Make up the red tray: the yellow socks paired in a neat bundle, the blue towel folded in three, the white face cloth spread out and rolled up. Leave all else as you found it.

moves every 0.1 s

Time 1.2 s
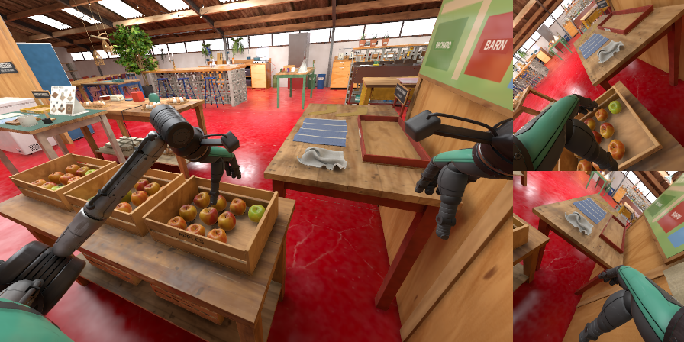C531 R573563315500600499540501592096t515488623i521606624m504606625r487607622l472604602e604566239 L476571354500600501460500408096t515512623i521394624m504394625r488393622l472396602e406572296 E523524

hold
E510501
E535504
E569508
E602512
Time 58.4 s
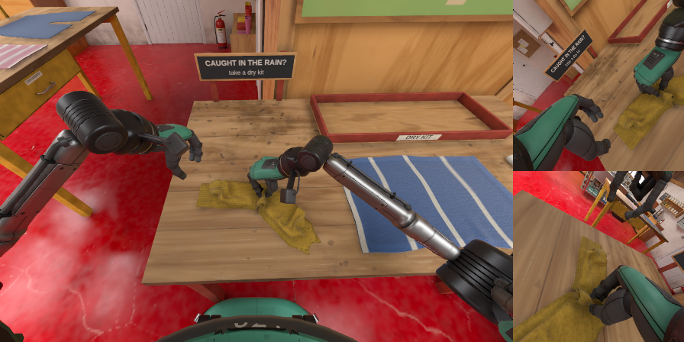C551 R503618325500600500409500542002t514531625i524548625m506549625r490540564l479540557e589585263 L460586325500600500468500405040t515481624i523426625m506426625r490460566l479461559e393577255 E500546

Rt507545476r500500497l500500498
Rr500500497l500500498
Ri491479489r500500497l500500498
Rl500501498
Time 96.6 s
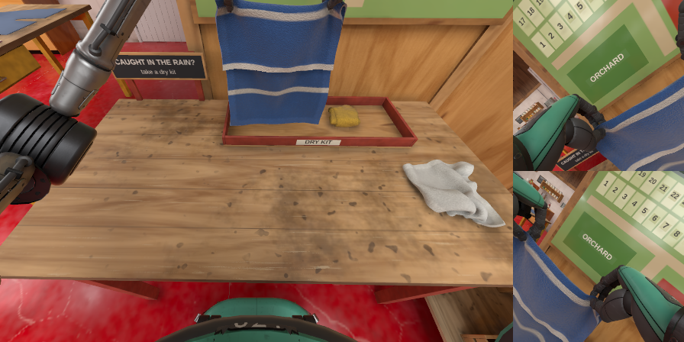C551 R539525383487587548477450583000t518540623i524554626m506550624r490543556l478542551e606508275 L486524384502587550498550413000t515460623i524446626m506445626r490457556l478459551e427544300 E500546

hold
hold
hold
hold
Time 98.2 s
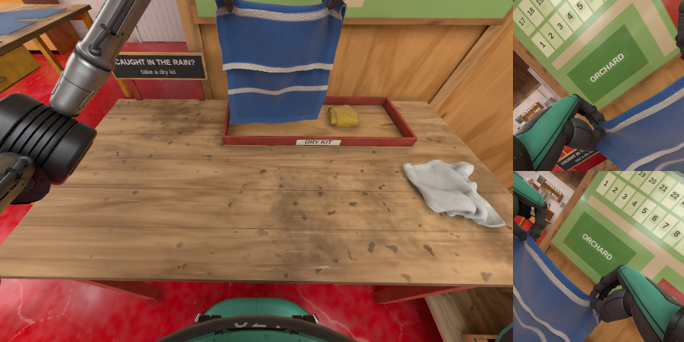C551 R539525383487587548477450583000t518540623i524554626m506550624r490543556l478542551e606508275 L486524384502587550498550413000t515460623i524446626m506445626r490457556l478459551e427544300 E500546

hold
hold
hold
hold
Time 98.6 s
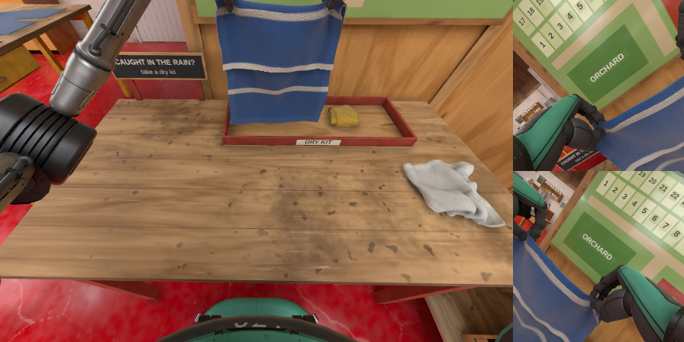C551 R539525383487587548477450583000t518540623i524554626m506550624r490543556l478542551e606508275 L486524384502587550498550413000t515460623i524446626m506445626r490457556l478459551e427544300 E500546

hold
hold
hold
hold
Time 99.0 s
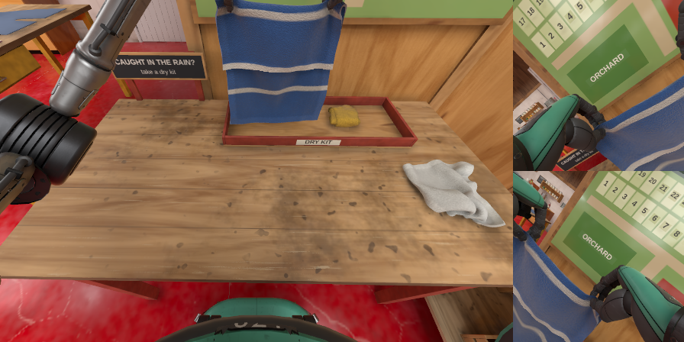C551 R539525383487587548477450583000t518540623i524554626m506550624r490543556l478542551e606508275 L486524384502587550498550413000t515460623i524446626m506445626r490457556l478459551e427544300 E500546

hold
hold
hold
hold
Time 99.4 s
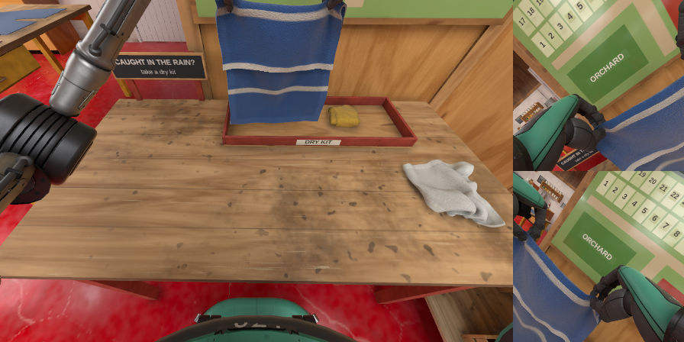C551 R539525383487587548477450583000t518540623i524554626m506550624r490543556l478542551e606508275 L486524384502587550498550413000t515460623i524446626m506445626r490457556l478459551e427544300 E500546

hold
R500515502502500501500 L500515501502500500500
R500530505503500501500 L500530504503500500500
R501537512503500501500 L500538511503500500500
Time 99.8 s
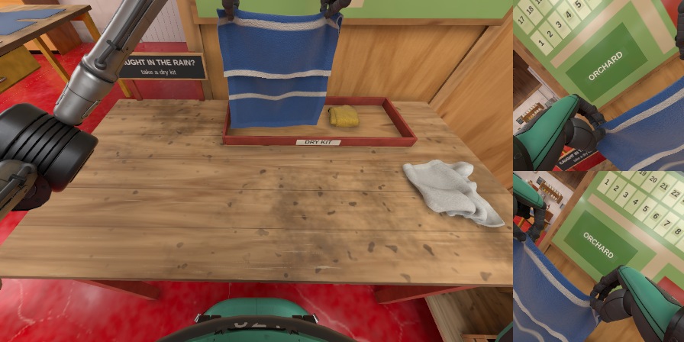C551 R539531384486586550477448582000t518540623i524554626m506550624r490543556l478542551e607511275 L486529385501586552498552414000t515460623i524446626m506445626r490457556l478459551e426548299 E500546

R501533519503500501500 L501533519504500500500
R501531524503500501500 L500532524503500500500
R500530526503500501500e489512514 L500530526503500500500e503508498
R500529527503500501500 L500529527503500500500e504506499
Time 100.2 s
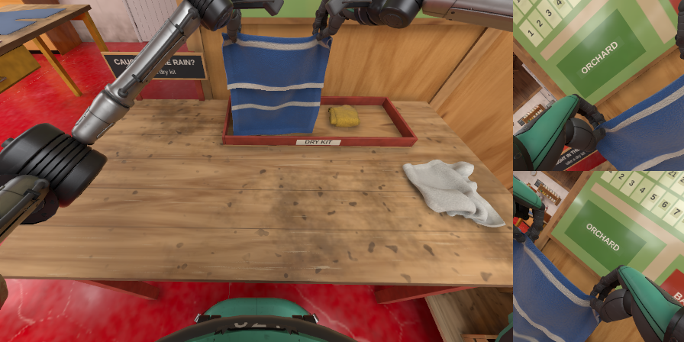C552 R539544393485583553478445580000t518540623i524554626m506550624r490543556l478542551e604517280 L486543394501583555498555417000t515460623i524446626m506445626r490457556l478459551e426554297 E500546

R501529527503500500500 L500529527503500500500i494522489
R501529528503500500500 L500530527503500500500
R502529528503500501500 L501529527504500500500
R501529528503501501500 L501529527504500500500
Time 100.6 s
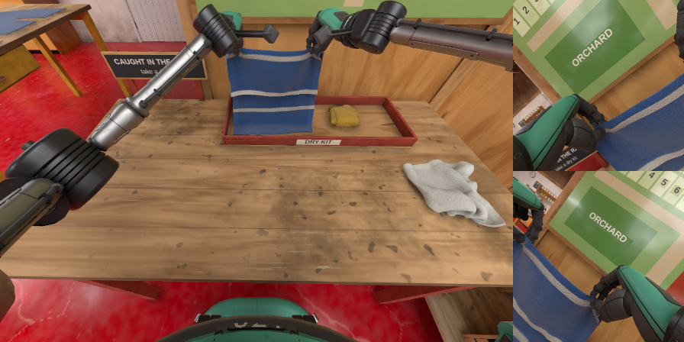C552 R540556405484581556478442578000t518540623i524554626m506550624r490543556l478542551e598524287 L487555406501581559498559419000t515460623i525446626m506445626r490457556l478459551e430556297 E500546

R501529527504501501500 L500529527503500499500
R501528527 L500529527503500500500
R502529528503500501500 L500529527503500500500
R501528527503500501500 L501528527504500500500
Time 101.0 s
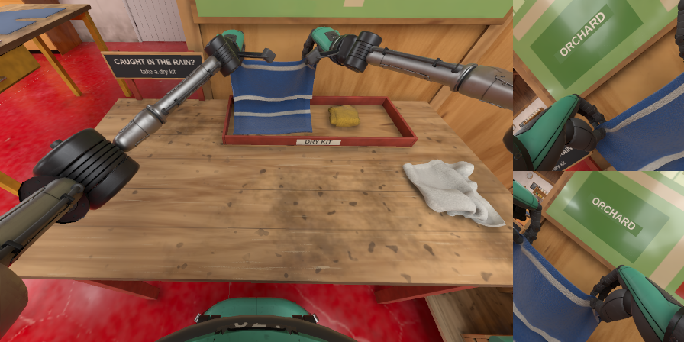C552 R540568416483579559479438576000t518540623i524555626m506550624r490543556l478542551e588533293 L487567418501579561498561421000t515460623i525446626m506445626r490457556l478459551e439556298 E500546

R501530524503500501500 L500528524
R501528514502501500500 L500527514
R501527503 L500526502
R501523491499501499500 L500523490499500500500
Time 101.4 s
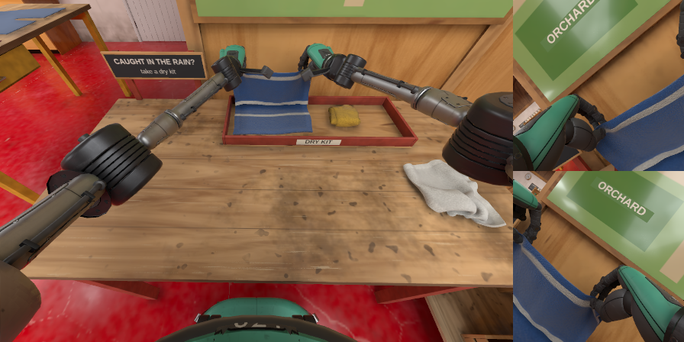C552 R540581422483577561479437575000t518540623i524555626m506550624r490543556l478542551e579542296 L487579424502578563498563423000t515460623i525446626m506445626r490457556l478459551e447556298 E500546

R500518482498500499500 L500518481498500500500e482517493
R499511474496500499500 L499512473496500500500
R499507468495500499500e532498485 L499508467495500500500
R499508465494500498500e531494485 L499508465493500500500
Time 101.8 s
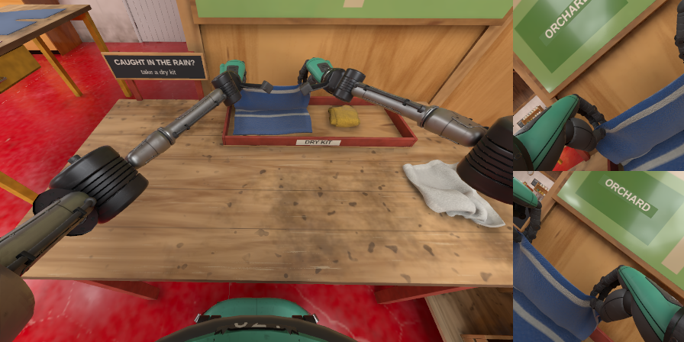C551 R540587413484581557479441578000t518540623i524555626m506550624r490543556l478542551e588546291 L487585414501580559498559420000t515460623i525446626m506445626r490457556l478459551e438564294 E500546

R499510465493500498500e527493486 L500510465492500500500
R499515468491500498500m499483489e520494489 L500514468491500500500
R499520471490499498500e515494491 L499520471490500500500
R499524474490499497500e510494494 L499523475490500500500
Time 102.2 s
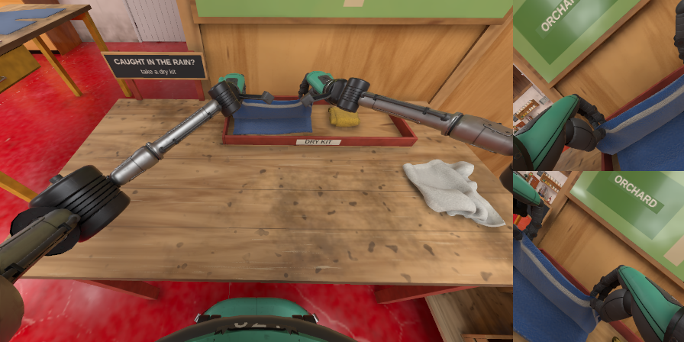C552 R540593399487587548477450584000t518540623i524554626m505550624r490543556l478542551e597544286 L486591400501587550498550413000t515460623i525446626m506445626r490457556l478459551e429569290 E500546

R500526477490500497500t503538478 L498526477489500500500t506461478
R500528481489500497500 L498527481488500500500m498521487
R501529486488500497500 L498528485488500500500
R501529490488500496500i494476489 L498528490487500500500m498522487
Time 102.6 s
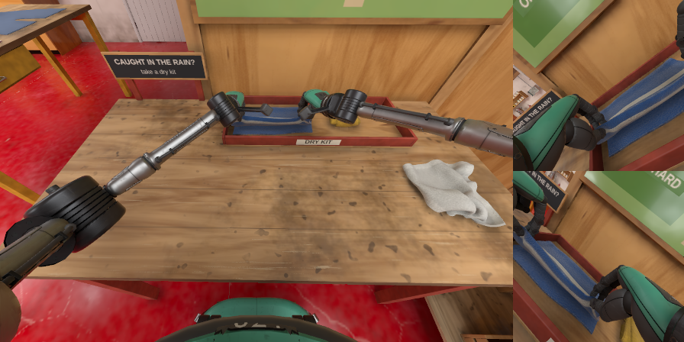C551 R540604391490594534475465590000t518540623i524554626m505550624r490543556l478542551e598543286 L486603392501594535498535407000t515460623i525446626m506445626r490457556l478459551e428572288 E500546

R501526493488500497500 L498527493488500500500t506461477
R500517496492500498500 L498517496492500500500
Rt503539477m499483489
hold
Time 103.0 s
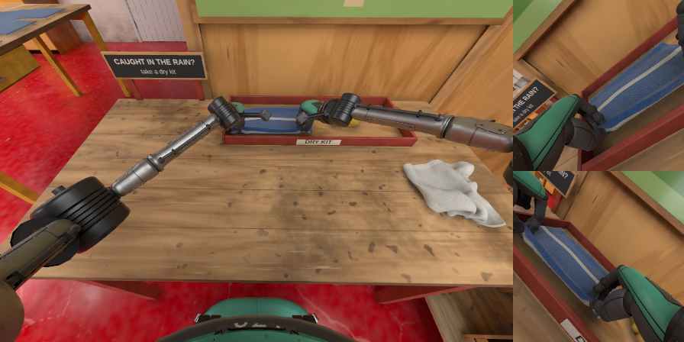C552 R540612388493597523474476593000t519539623i525554626m505549624r490543556l478542551e595542288 L485611389501597524497524403000t515460624i525446626m506446626r490457556l478459551e429573287 E500546

hold
R501499500t502536480i494479489m499485490 L500499501t505464480i494520490m498520488
R501499501499500500500t499523491i496488495m500494496r500500503l500499501 L500499501t503478491i496511495m499511494r500502504l500500502
Rt497502499i499502498m501507500r500497505l500499504 L500498501499500500500t501498499i498498499m500499499r500504505l500501503
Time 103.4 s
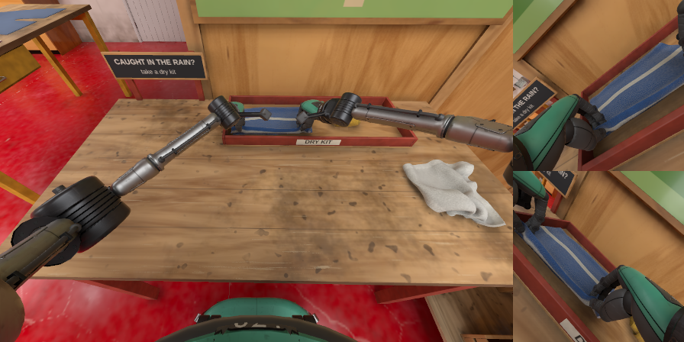C552 R540612388493597523474476594000t518540624i524554626m506549624r490543557l478542551e595542288 L485610390501597524498524403000t515460624i525446626m506445626r490458557l478459552e429573288 E500546

R500498501499500499500t497498501i500502499m501507501r500498505l501498505 Lt500502501i499498500m500498500r500502505l501502507
Rt496490501i499506499m500513502 L499498501499500501500t500509501i500493500m500492500
R499498501t495493501i499502499m500508502r500500502l500500502 Lt500506501i500497499m500496499r500500502
R499498501499500500500t497490500i500507499m500509500r500500502l500500502 L500498501499500500500t500511500i500493499m500492499r500500502l500500502
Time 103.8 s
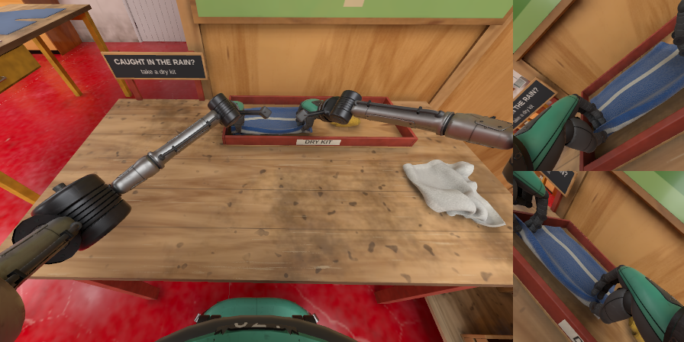C551 R540612389494597522474477594013t515533624i523560625m506561626r490541562l478540556e594541289 L485610390500597523497523403013t515467625i524439626m506439625r490460562l479461558e430572288 E500546

Rt499498500i500502500m500501500r500500502 L501498501t500502500i500499500m500499500r500500502
R500498500t501494500i500507501m500505500r500500502l500500502 Lt500505499i500494500m500495500r500500502
R500498500t501498500i500503501m500502500r500500502 L500498500499500500500t500502500i500497500m500498500r500500502
R500498501499500500500t501493500i500507500m500507500r500500502 L500498501t500507500i500493500m500493500r500500502
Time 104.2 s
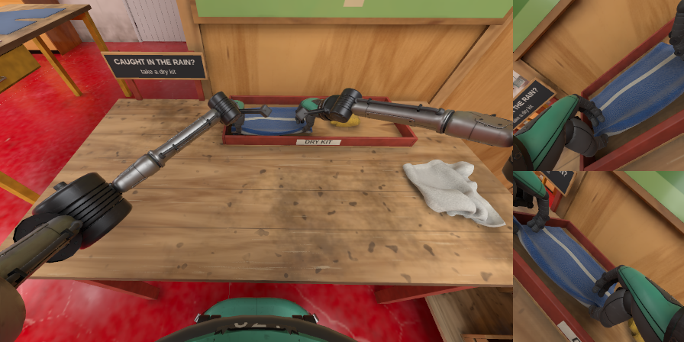C552 R540611389494598521474478594024t515528624i523566626m507566625r490541565l478540559e594541289 L485609390501598522497522402023t515472624i524434625m506434625r490460565l479461559e430571289 E500546

R499497501t500499500i500501500m500501500l501499501 L500497501t500502500i500498500m500497500
R499491499t500494500i500506500m500506500 L500492499t500506500i500494500m500494500
R500485497t500498500i500502500m500502500 L499485497t500502500i500498500m500498500
R500481496t500494500i500506500m500506500e506487497 L500481497t500505500i500495500m500495500
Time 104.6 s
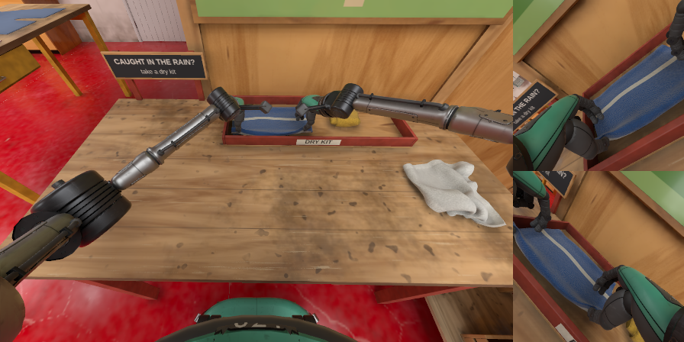C552 R540608389494598520474479594034t515523624i524571625m507571625r490540566l479539560e595539288 L485606390501598521497521402034t515478624i524429625m506429625r490460566l479461560e430571289 E500546

R500480496t500498500i500501500m500501500 L500481496t500502500i500498500m500498500
R500480496t500495500i500505500m500505500 L501481496t500505500i500495500m500495500
R500483497 L500483497
R500489498 L500488499
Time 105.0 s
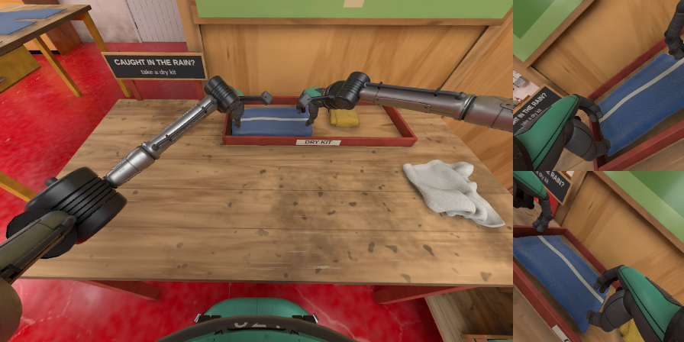C551 R540600387494598520474479594043t515518624i524576626m507576625r490540566l479539560e597535288 L485599389501598521497521402043t515482624i524424625m506424625r490460566l479461560e429569290 E500546

hold
hold
hold
R500484489498500499500 L499484488497500500500e492494502
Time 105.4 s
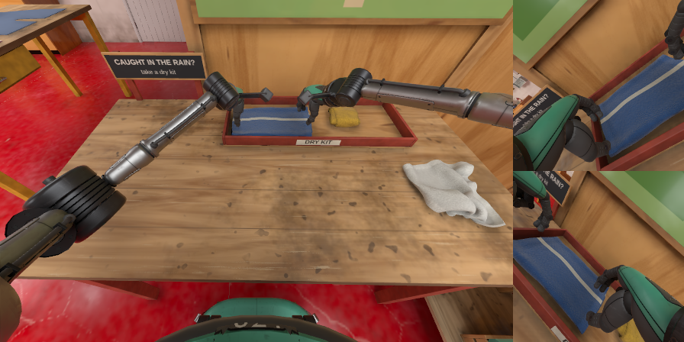C551 R540599387494598520474479594045t515517624i524577625m507577625r490540566l479539560e597534287 L485598388501598521497521402045t515483624i524423625m506423625r490460566l479461560e428569290 E500546

R500470476496500499500 L498470476495500500500
R501468464494500498500 L497468464494500500500
R502478457493499498500 L496477457493500500500
R503484453492499498500e520485480 L496484454491500500500
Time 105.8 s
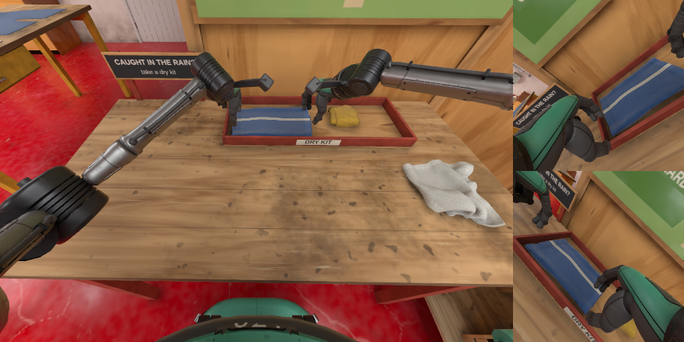C551 R541588372497599512473487596045t515517624i524577625m507577625r490540566l479539560e605528282 L484586373501599513498513401045t515483624i524423625m506423625r490460566l479461560e422568289 E500546

R503487453491500498500 L495487454491500500500
R502488452491500498500 L495488453491500501500
R502490454492500498500 L495489455491500501500
R502492471495500498500 L497492470
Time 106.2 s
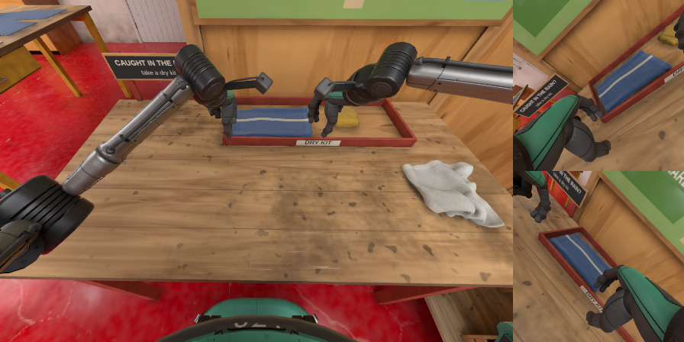C551 R542584353500600502473498596045t515517624i524577625m507577625r490540566l479539560e612525273 L482582355500600502497502400045t515483624i524423625m506423625r490460566l479461560e416569286 E500546

R501497488497500499500 L499497488497500500500
hold
hold
hold
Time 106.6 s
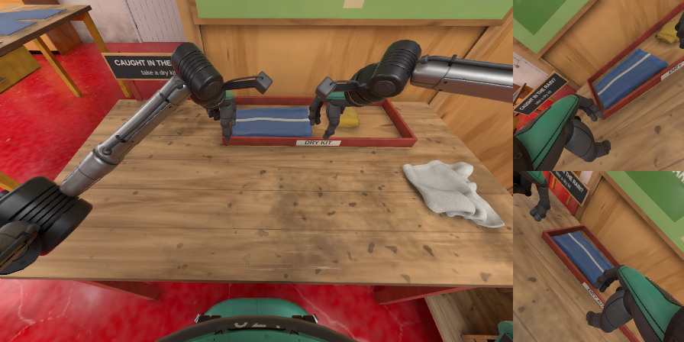C551 R542584352500600500473500596045t515517624i524577625m507577625r490540566l479539560e613525272 L481582353500600500498500400045t515483624i524423625m506423625r490460566l479461560e416569285 E500546

B500496500
B499490500
B499483500
R503500500 B499476499
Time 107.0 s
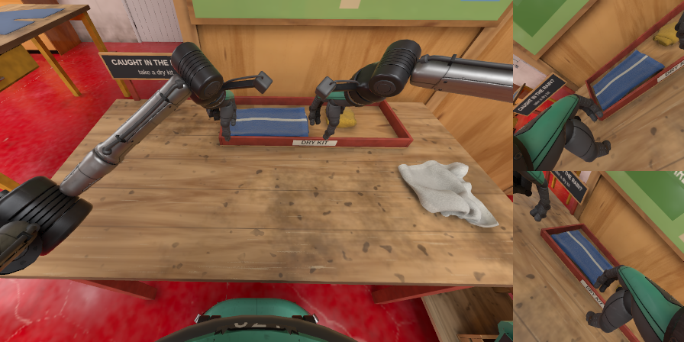C551 R542583352500600500473500596045t515517624i524577625m507577625r490540566l479539560e612525272 L482582353500600500498500400045t515483624i524423625m506423625r490460566l479461560e415569285 E500546

B499469499
B498462499
B498457500
B498452499
